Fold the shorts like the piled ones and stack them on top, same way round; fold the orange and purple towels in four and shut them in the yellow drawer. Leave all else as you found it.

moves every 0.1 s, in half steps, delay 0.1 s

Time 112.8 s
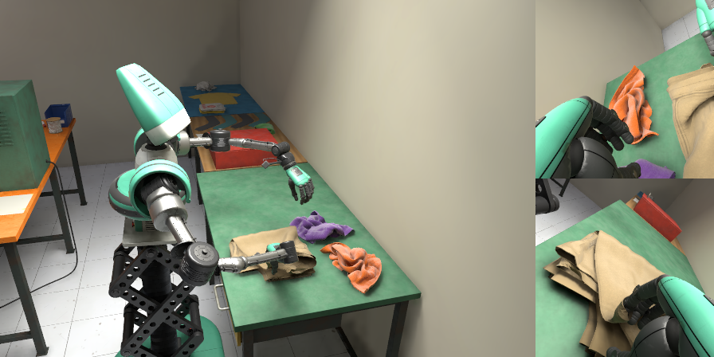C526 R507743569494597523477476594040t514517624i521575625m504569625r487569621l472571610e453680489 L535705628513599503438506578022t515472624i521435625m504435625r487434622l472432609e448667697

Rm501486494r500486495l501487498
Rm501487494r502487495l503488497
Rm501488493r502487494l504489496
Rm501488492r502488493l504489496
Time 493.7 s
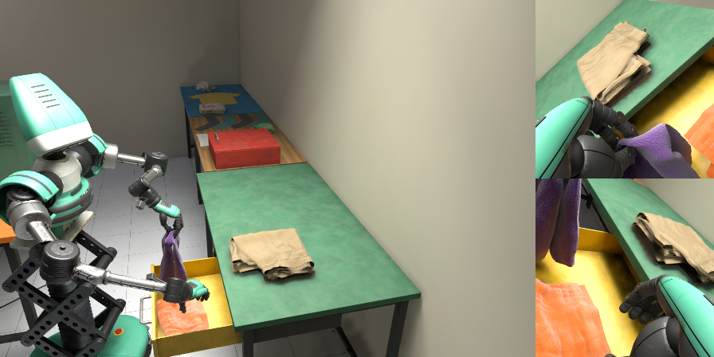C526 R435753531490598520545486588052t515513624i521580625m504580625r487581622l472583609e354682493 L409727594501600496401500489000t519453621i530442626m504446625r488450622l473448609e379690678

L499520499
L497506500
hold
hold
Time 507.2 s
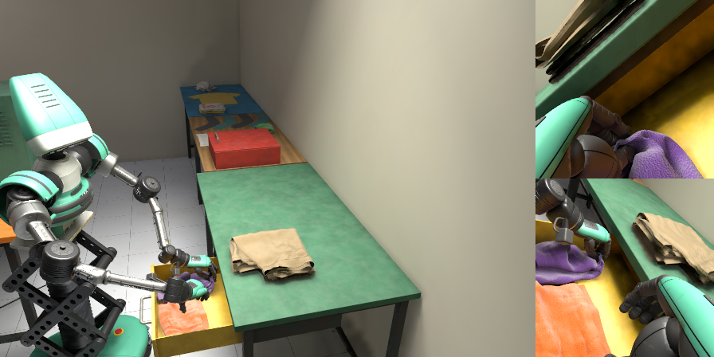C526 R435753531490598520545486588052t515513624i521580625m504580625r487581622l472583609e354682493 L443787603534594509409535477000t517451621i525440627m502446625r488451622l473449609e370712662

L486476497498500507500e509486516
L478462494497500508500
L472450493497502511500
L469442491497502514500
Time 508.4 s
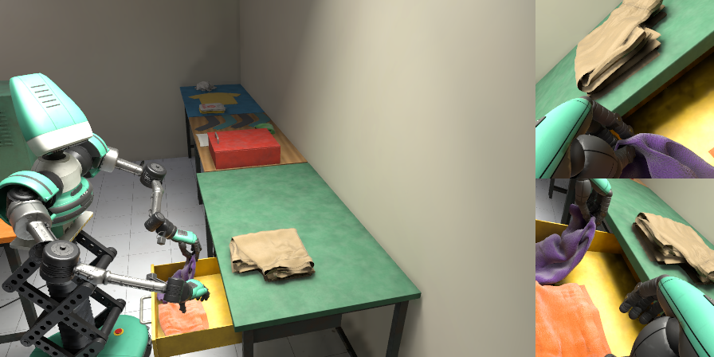C526 R435753531490598520545486588052t515513624i521580625m504580625r487581622l472583609e354682493 L425753599512599503403513479000t517452621i525440627m503446625r488451622l473449609e375699676

L475434496498504507500e508478509
L480434499498502507500
L484436501500502508500
L490432504498504507500
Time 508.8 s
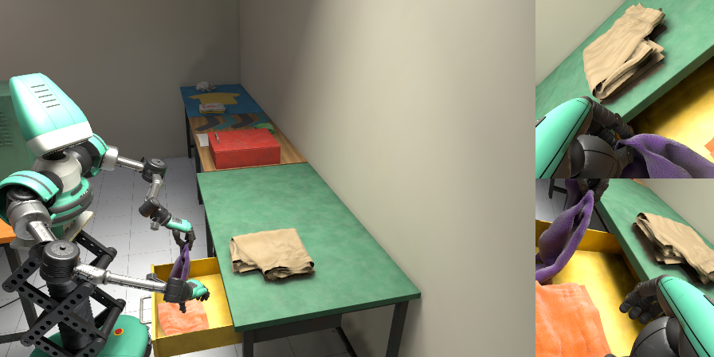C526 R435753531490598520545486588052t515513624i521580625m504580625r487581622l472583609e354682493 L420739598507600502402508482000t517452621i525440627m503446625r488451622l473449609e377695678

L493432507500506503500
L495430513500506500500e508468514
L497428514500506500500e507466516
L498426518500506500500e504468516
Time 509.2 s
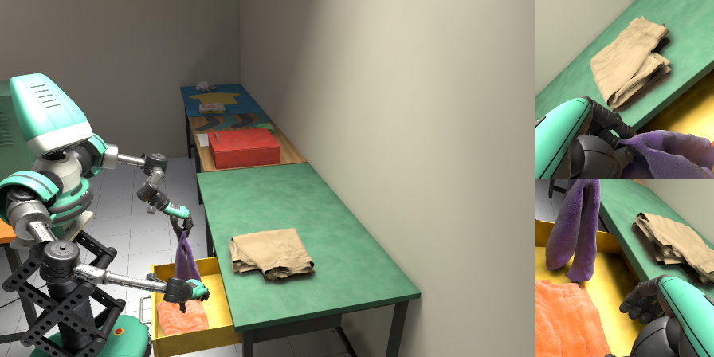C526 R435753531490598520545486588052t515513624i521580625m504580625r487581622l472583609e354682493 L419724601507600501401507486000t518452621i525440627m503446625r488451622l473449609e378689681

L499426520500506500500e502468517
L498428521501506499500e501470518
L499430523500506497500e499470520
L501434524500506497500
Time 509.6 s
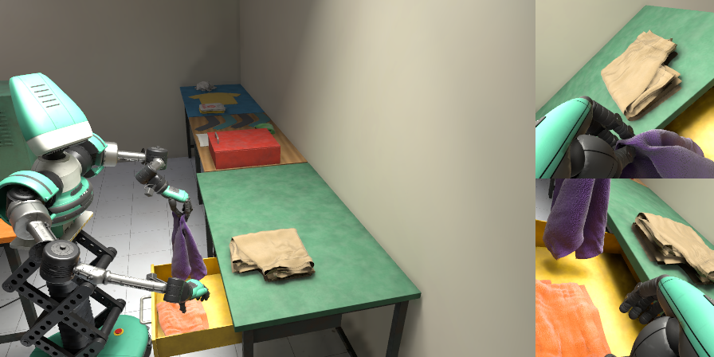C526 R435753531490598520545486588052t515513624i521580625m504580625r487581622l472583609e354682493 L418707606508600501401508491000t518452621i525440627m503446625r488451622l473449609e378682686

L501440527500506500500
L502444528501506499500
L502450531500506497500
L506452536500504494500
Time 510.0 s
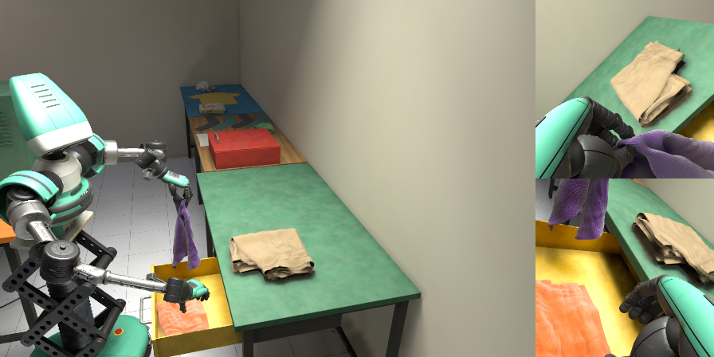C526 R435753531490598520545486588052t515513624i521580625m504580625r487581622l472583609e354682493 L419697611510600501401510495000t518452621i525440627m503447625r488451622l473449609e377678691

L511454541500504494500
L516456546500504494500
L521456552500504492500
L528458556500504492500
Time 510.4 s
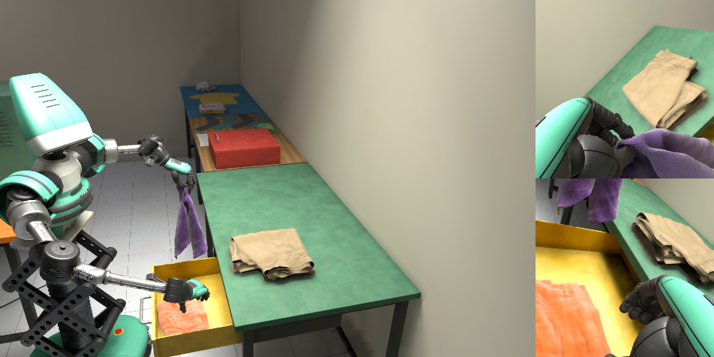C526 R435753531490598520545486588052t515513624i521580625m504580625r487581622l472583609e354682493 L422687621515599500401515498000t518451621i525440627m503447625r488451622l473449609e372674698

L532460560500504494500e470482542
L533464562500502494500e469482540
L536468562500504492500
L539474559500504492500
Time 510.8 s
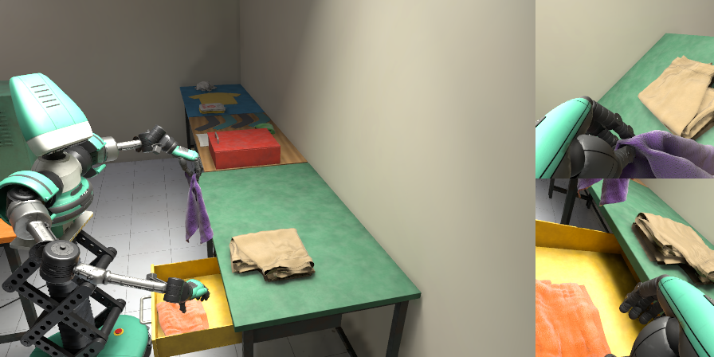C526 R435753531490598520545486588052t515513624i521580625m504580625r487581622l472583609e354682493 L431679636521598500402521501000t518451621i525440627m503447625r488451622l473449609e366671707

L541478558500504492500
L541484555500502492500
L542492551500502492500
L544496547500500492500
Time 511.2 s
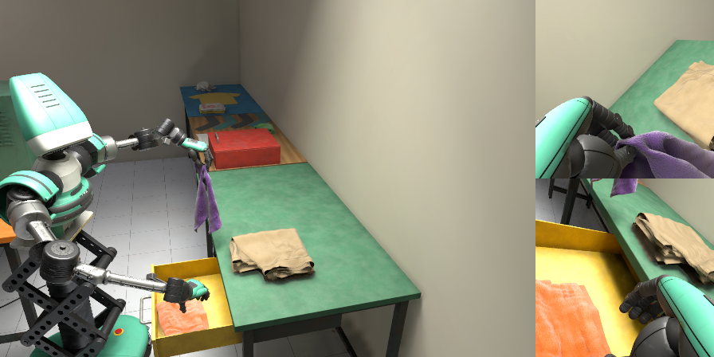C526 R435753531490598520545486588052t515513624i521580625m504580625r487581622l472583609e354682493 L439676646526597500403526503000t518451621i525440627m503447625r488451622l473449609e360671712

L544498544499498490500
L545500542499496490500
L548500545500494489500
L550498544500494489500
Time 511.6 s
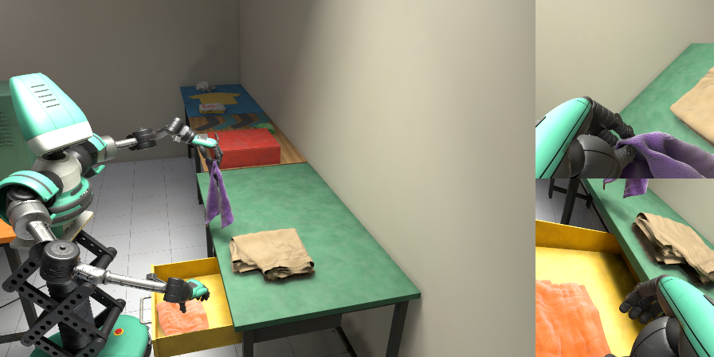C526 R435753531490598520545486588052t515513624i521580625m504580625r487581622l472583609e354682493 L450676656532595500405532500000t518451621i525440627m503446625r488451622l473449609e358672714

L552500541500496489500
L555500541500496489500e501498499
L557500540500494489500
L550498536500494492500
